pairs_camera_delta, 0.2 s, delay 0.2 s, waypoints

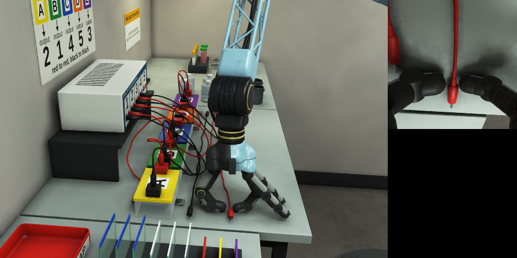R 84 193 945, 1 95 30, 100 0 -2, 15, tips 0 -20 157, 30 125 157, 0 18 160, -30 124 158. Base. Camera 550, 2 -92 -39

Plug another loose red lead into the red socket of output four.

position x=+2 y=+3 z=-3 rotation rx=+0.0 ry=+0.0 rz=-0.2 grip=-10 thumb thumb_x=+0 thumb_y=+4 thumb_z=+1 index index_x=+0 index_y=+0 index_z=+0 middle middle_x=+0 middle_y=-6 middle_z=+1 ring ring_x=+0 ring_y=+1 ring_z=-1 | base forward=+0 left=+0 turn_left=+0.0
